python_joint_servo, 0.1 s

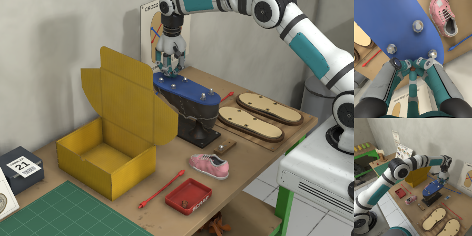R joints 5 53 57 0 69 -3, 758 -60 1007, 0 0 -100, 100 -3 0, 10, tips 0 -13 147, 12 -4 146, 7 10 146, -8 11 146, -13 -4 146. Torso joints 722. Base. Camera -311 1224 1906, 52 -65 -55, -77 -64 3
arm.servo_j([0.087, 0.932, 1.003, -0.001, 1.206, -0.060])
arm.gripper.move(0.010)
arm.move_thumb(0.000, -0.013, 0.147)
arm.move_index(0.012, -0.004, 0.146)
arm.move_middle(0.007, 0.010, 0.146)
arm.move_ring(-0.008, 0.011, 0.146)
arm.move_little(-0.013, -0.004, 0.146)
torso.move(0.722)
base.move(0.000, 0.000, 0.000)

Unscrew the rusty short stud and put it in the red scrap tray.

arm.servo_j([0.087, 0.934, 1.001, -0.003, 1.207, -0.504])
arm.gripper.move(0.000)
arm.move_thumb(0.000, 0.000, 0.139)
arm.move_index(-0.004, 0.001, 0.136)
arm.move_middle(-0.003, -0.004, 0.135)
arm.move_ring(0.003, -0.004, 0.136)
arm.move_little(0.004, 0.001, 0.135)
